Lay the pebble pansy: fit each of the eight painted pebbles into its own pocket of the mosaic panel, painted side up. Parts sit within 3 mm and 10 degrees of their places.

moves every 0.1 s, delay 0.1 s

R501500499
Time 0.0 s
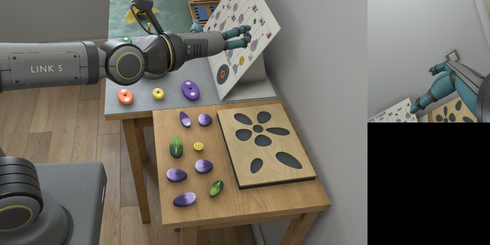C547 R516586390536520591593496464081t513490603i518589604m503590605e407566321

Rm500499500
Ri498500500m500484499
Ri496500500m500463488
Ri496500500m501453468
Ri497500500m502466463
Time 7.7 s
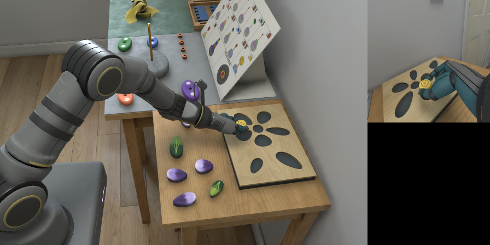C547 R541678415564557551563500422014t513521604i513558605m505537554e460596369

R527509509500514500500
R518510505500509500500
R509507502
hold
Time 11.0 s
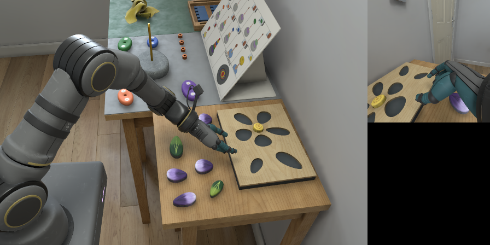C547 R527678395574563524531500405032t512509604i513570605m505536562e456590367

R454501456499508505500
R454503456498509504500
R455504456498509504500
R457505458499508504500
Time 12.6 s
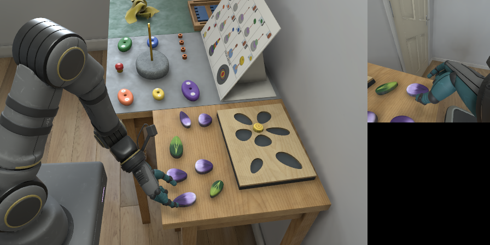C547 R494684360570571507510500401032t512509604i513570605m505536562e448578359

R514513500
R510512500t500503500i500497500
R506511500t500506500i500495500
R503509500i500495500
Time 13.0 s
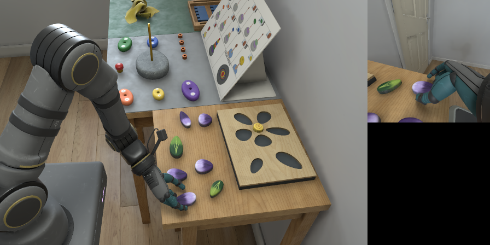C547 R498689361569572506509500400031t513509604i513569605m505536562e452583362

R502506499t500505500i500495500
Rt500504500i500495500
Rt500504500i500495500
R500500499t500504500i500496500
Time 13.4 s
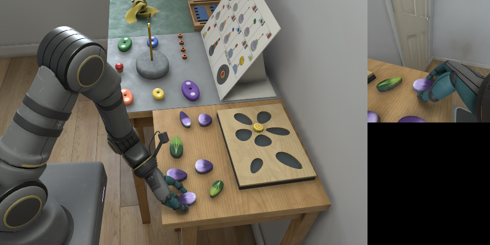C547 R499691361569572507510500400021t513516604i513562605m505536562e454585363

Rt500499500i500498500
Rt500504499i500496499
Rt501509498i501492498m500500498
Rt501513498i501489498m500500497
hold
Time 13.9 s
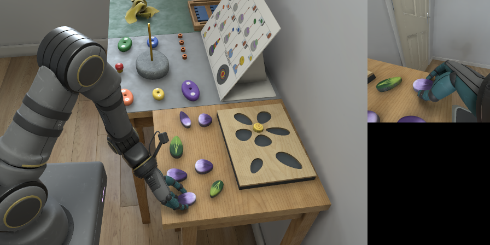C547 R499691361569572507510500400018t513518604i513560605m505536561e454585363

R501496500500499500500t501512498i501488498m500500497
R502491502500496500500
R505487505500491500500m500500497
R507486508501486500500
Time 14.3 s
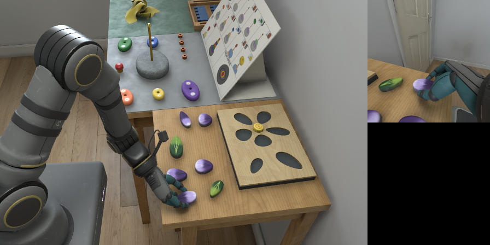C547 R499689362569572509513500401017t513518605i512560605m505536558e453584362

R509487509501482500500
R510488511500480500500m500500498
R511490512500479499500
R512492513500479499500
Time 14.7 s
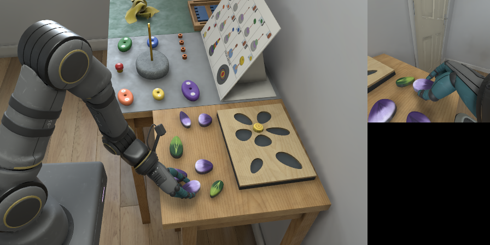C547 R503685366565572524535500406017t513518605i512560605m505536555e450579358

R512493513500479500500t500512497m500501498
R512494513500478500500
R512494513500478500500
R513495514500478500500
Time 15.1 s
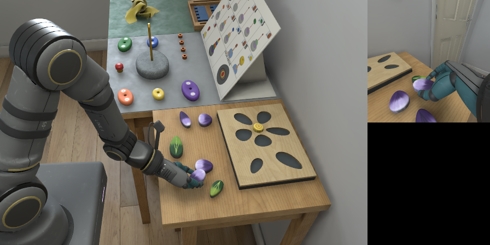C547 R507682372556572541560499420018t512518604i512560605m505537553e449576355

R513495515501479500500
R514495515501479500500
R514495516500479500500
R515495516500479500500
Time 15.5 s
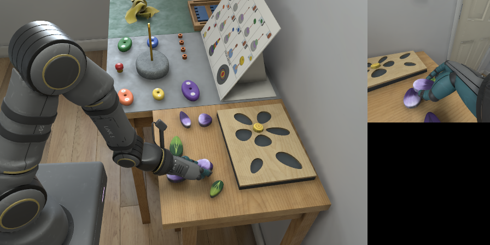C547 R511681378542572555580500439018t512518604i512560605m505537553e450575351

R515496517500478500500
R515496518501478500500
R516497519501478500500
R517497520501479500500
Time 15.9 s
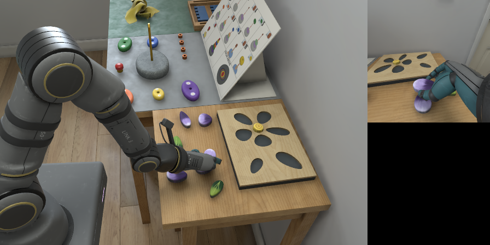C547 R516680386525572565593499464018t512518604i512560605m505537553e453576348

R518497521500479500500
R518497522500479500500
R518497523500478500500
R519497525501478500500e521513490
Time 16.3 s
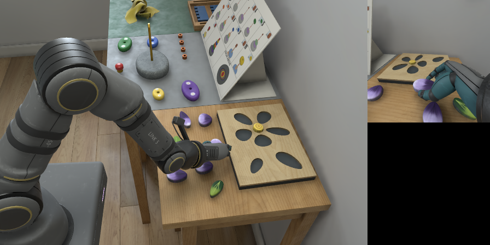C547 R521679393509572569599499487018t512518604i512560605m505537553e459578344

R520497526501478500500
R521498528501479500500
R522498529501480500500
R523498530501481500500
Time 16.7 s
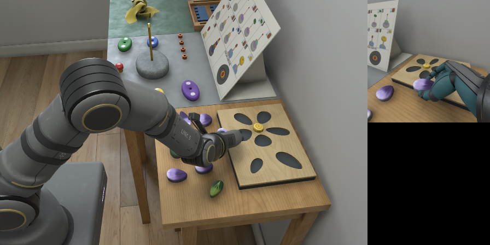C547 R527678403489572568599499516018t512518604i512560605m505537553e467584340

R525498532501481500500
R527499536501481500500
R528502539501481500500
R527505541500483500500
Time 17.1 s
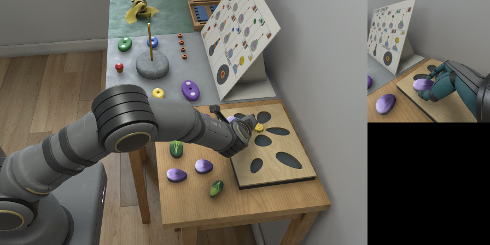C547 R537678416471572563590499543018t512518604i512560605m505537553e477595340

R522507535500487500500
R515507526500492500500
R508506515
R503503507501499500500
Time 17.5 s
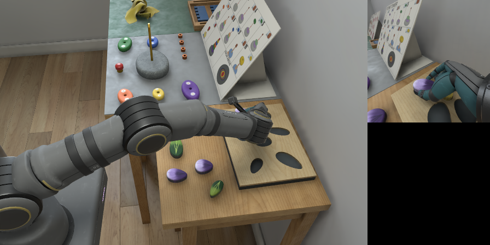C547 R545681428461573557582500557018t512518604i512560605m505537553e481612351

R501500502
hold
hold
hold
hold
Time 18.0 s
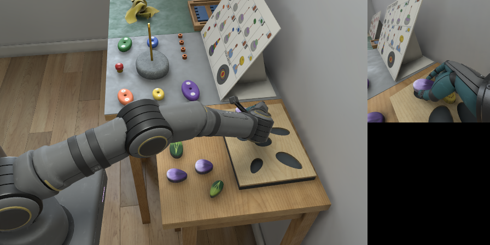C547 R545682429461572557582500557018t512518604i512560605m505537553e481615353

R500502499
R500505498500499501500
R500507498
R500507498
R500506499
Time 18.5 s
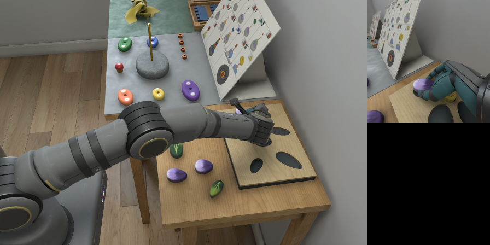C547 R545683429460572557582500558018t512518604i512560605m505537553e481617353

R500505499t501508499i502491498
R500503499t500503500i500497500
R499502499t500499500i500501500
R500501499t500499500
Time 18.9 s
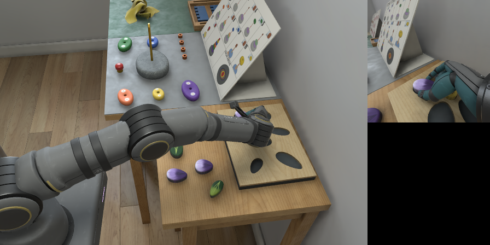C547 R545686429460572557582500558019t512517605i513560605m505537553e482619353

Rt500499500i500502500
Rt500498500i500502500
Rt500494500i500506500m500500501
Rt500493500m500499505
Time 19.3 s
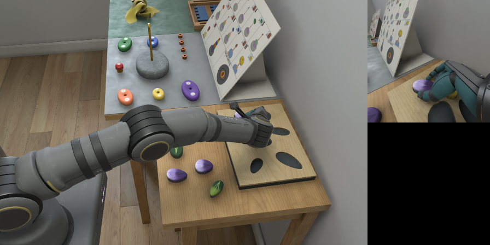C547 R545686429460572557582500558021t512516605i512562606m505537553e482619353

Rt501493500m500498506
Rt500498500m500499506
R498495497501499500500t500501500m500501505
R495488494t500502500m500501503
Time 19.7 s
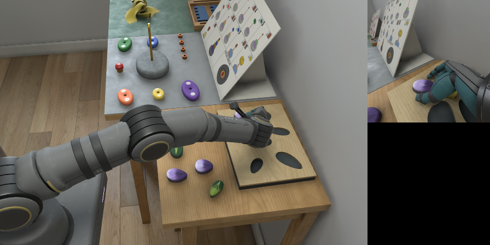C547 R545686429460572557582500558030t512509605i512567606m505536559e482619353

R489482485501497500500t500496500i500506500
R480480473501495500500m500500501
R472483462501493501500
R466488455501492501500
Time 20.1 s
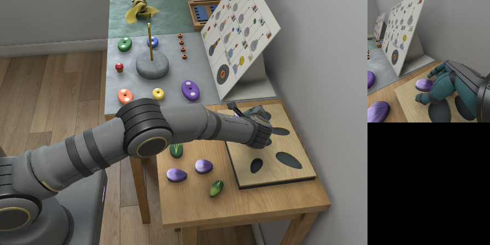C547 R541681424458571556580499560034t512507605i512572606m505537562e481611349

R463492453501491501500
R462496452501491502500
R463498452501491502500
R463501451501490502500e492482474
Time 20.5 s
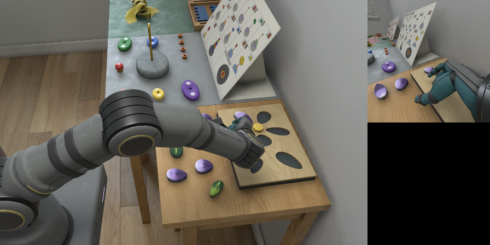C547 R528678407452570553573499568036t512506605i512573606m505537562e478597339

R463503451501490502500
R462504451501490502500
R464505454501491502500
R468506458501492502500
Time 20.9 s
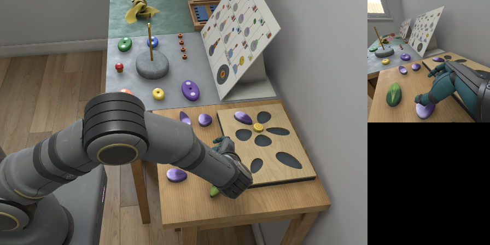C547 R514679389445569548565499576036t512506605i512573606m505537562e474590330

R474508466500493502500
R481509474500494501500
R488507484
hold
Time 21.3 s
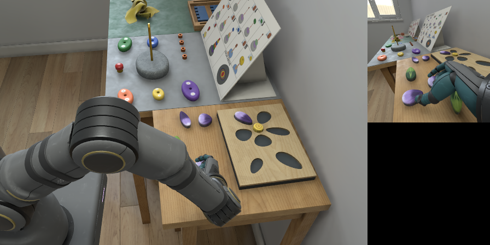C547 R503682376440568543558500581036t512506605i512573606m505537562e473589325

hold
hold
hold
R495503503
R489507507
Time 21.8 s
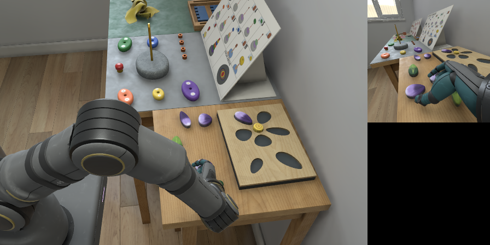C547 R502683374440567542557500582036t512506605i512573606m505537562e473589324

R485511509
R486512509
R489513507
R492512505t500503500i500498500
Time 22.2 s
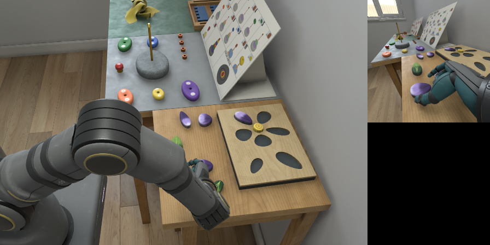C547 R497686377439567543557500582036t512506605i512573606m505537562e474589325

R495511503t500505500i500496500
R497510502
Rt500504500i500496500
Rt500504500i500496500
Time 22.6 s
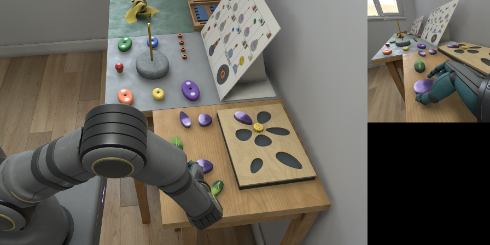C547 R495691379439567542557500582031t512510605i512570606m505537562e476592325

R501500499i500495500
Rt500503500i500495500
Rt500504500i500495500
Rt500499500i500497500
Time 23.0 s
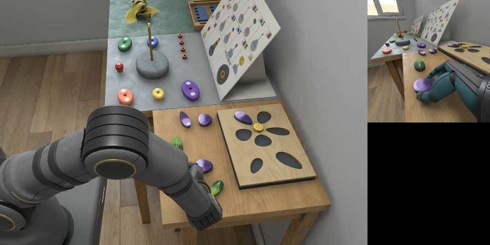C547 R495691379439567542557500582025t513513605i513564606m505537562e476592325

Rt500504499i500495499
Rt501509498i501491498m500500498
Rt501513498i501488498m500500497
R501495500500502500500
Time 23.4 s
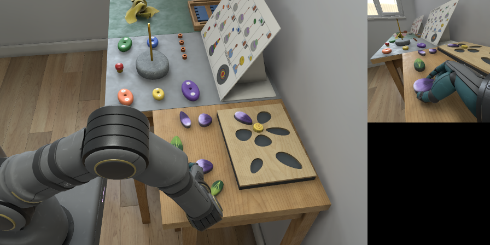C547 R495691379439567542557500582023t513514604i513562605m505537561e476592325

R504488500500505500500t501513498i502488498m500500497
R508483499500509500500
R513481499501514500500m500500497
R517483499501518501500
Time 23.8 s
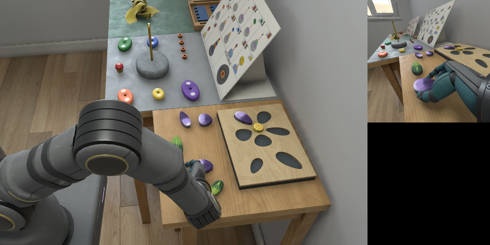C547 R497687379443567547564500577022t513514604i513562605m505537558e474590325

R519485499500520501500
R519488499500521500500m500500498
R519490500500521500500
R519492500501522500500
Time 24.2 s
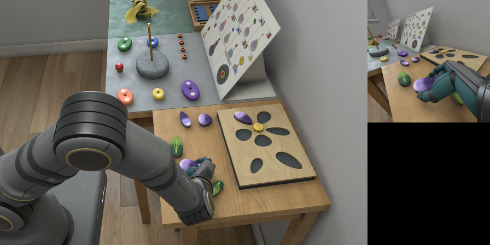C547 R504682380457567560581500558022t513515604i513562605m505537555e469584323

R519493500500522500500m500501498
R519493500500522500500
R519494500500521500500
R519495501500521500500
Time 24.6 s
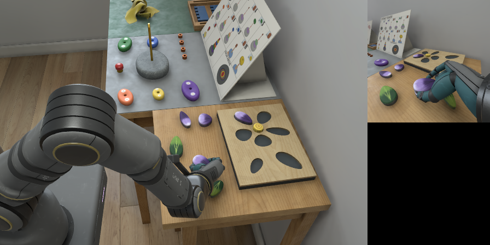C547 R512679380475567570594500533023t513515604i513562605m505538553e466581323

R519495501500522500500
R519495501500522500500
R519496501500522499500
R519496501500522499500
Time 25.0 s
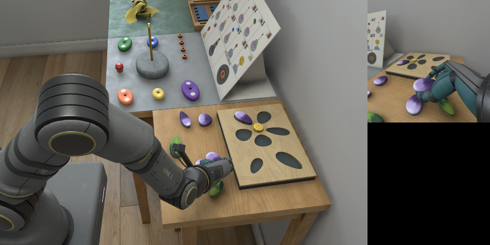C547 R520678381495567574600500506023t513515604i513562605m505538553e464579326

R519497502500522500500
R519497502500522500500
R519497502500522500500
R519497502500522499500
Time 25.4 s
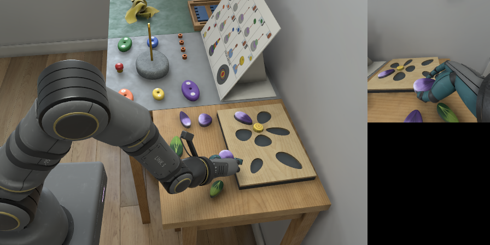C547 R528677381516567573598500478023t513515604i513562605m505538553e463578332

R519498502500522499500
R520498502500522500500
R520499503500522500500
R520499503500522500500
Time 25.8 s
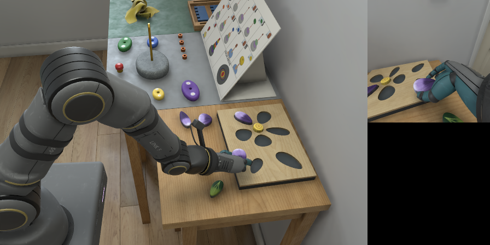C547 R535676382536566566588500452023t513515604i513562605m505538553e462579340

R520500503500522499500
R520500503500522499500
R521501504500522499500
R520501503500521500500
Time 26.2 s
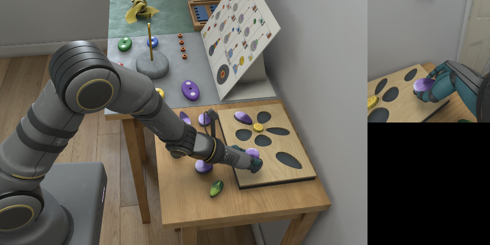C547 R543676383553566553571500429023t513515604i513562605m505538553e462582349

R518503503500520500500
R515504502500517500500
R511506502500513500500t502513498
R507505500500508500500
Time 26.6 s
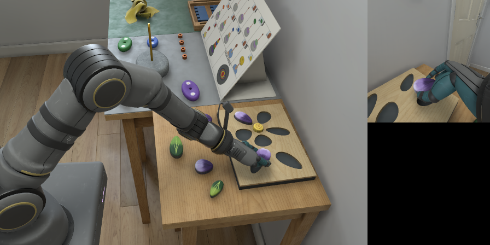C547 R550677384563566540553500416023t513515604i513562605m505538553e464588356

R503503499
hold
hold
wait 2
B500501500
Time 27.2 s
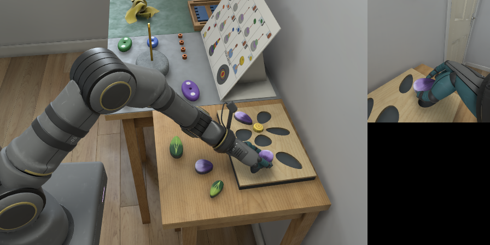C547 R551679384566566536547500412023t513515604i513562605m505538553e466591357

B502508500
B504520500
B508534500
R500500503499500500500 B510546500
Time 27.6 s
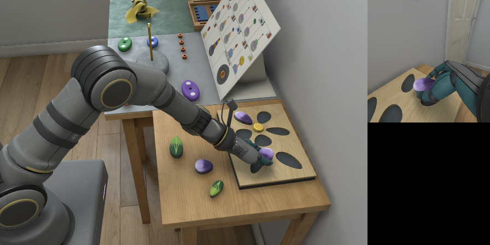C547 R552679387566566536547501412023t513515604i513562605m505538553e467591361

B512554500
R500500501 B513559500
B513559500
B512554500
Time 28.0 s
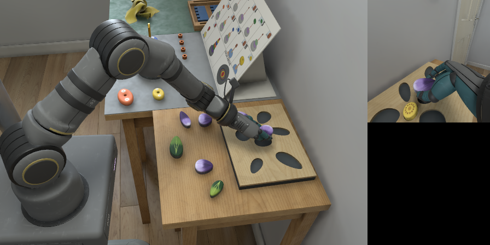C547 R556679410566566535548500412023t513515604i513562605m505538553e470591383

B510546500
B507535500
B504521500
hold
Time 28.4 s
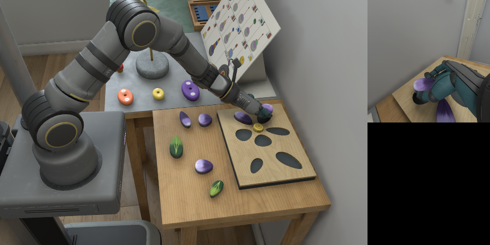C547 R559679430566566535547500412023t513515604i513562605m505538553e474591403

hold
hold
hold
R500506499
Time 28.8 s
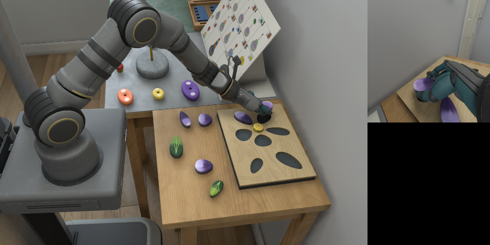C547 R559679431566566535547500412023t513515604i513562605m505538553e474591405

R500511497500499501500
R501512497
R501510498
R500508498
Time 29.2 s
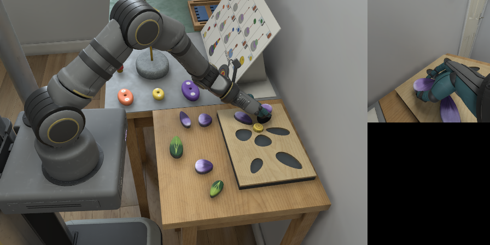C547 R559682431565567536548500412023t513515604i513562605m505538553e475593405

R500507499
R500506499
R500506499t501509499i500490498
R500504499t500503500i500497500
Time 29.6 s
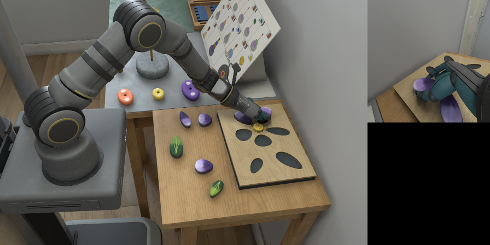C547 R560685431565567536548500412023t513515604i513562605m505538553e476595406

R500502499t500499500i500501500
R500501499t500499500i501502500
Rt500499500i501502500
Rt500498500i500502500
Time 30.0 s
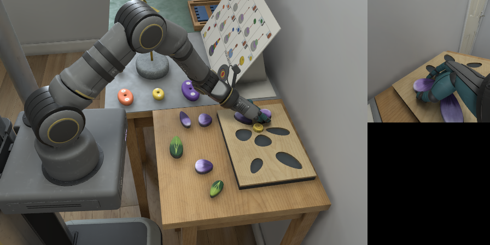C547 R560687431565567536548500412025t513513605i513564606m505538553e477596406

Rt500495500i500505500m500500501
Ri500506500m500499505
Ri500504500m500500505
Rm500500505
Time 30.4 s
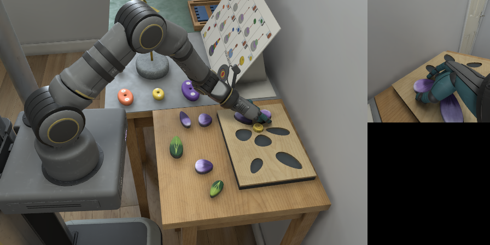C547 R560687431565567536548500412031t513509605i513569606m505537555e477596406

R499496497500499500500i499501500m500500505
R496489493500498500500
R490482482500495500500t499504500i499496500m500500503
R483481469500492499500i500496500m500500501
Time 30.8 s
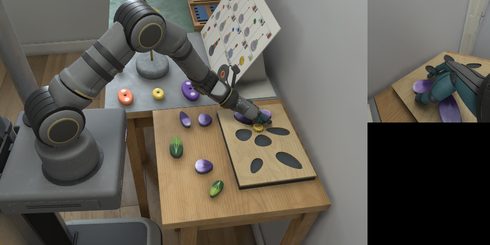C547 R559685430565567537549500413033t513508605i513571606m505537561e476594406

R476484457501490499500t499502500i500499500
R472489449501488499500t500501500i500499500
R470493447501487499500t501506499i501494499m500500499
R470496446501486499500t500501500i500498500m500499500
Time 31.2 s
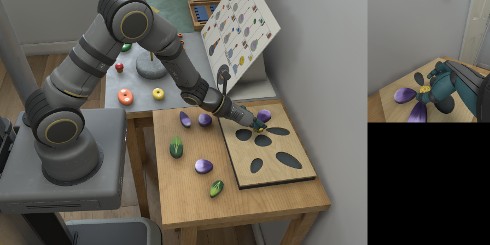C547 R551679416561566544559500420029t512511605i512568606m505537562e471583397

R470498446501486499500
R472499445501485499500m500500501
R474501445501485500500
R476502444502485500500
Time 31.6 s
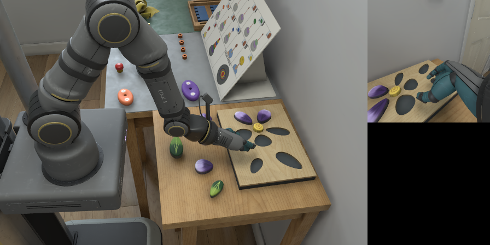C547 R539678396553564555573499431026t513512605i513566606m505536562e468577383

R474504445502486500500
R471505446502486499500
R469506452501487499500
R468507459501488500500
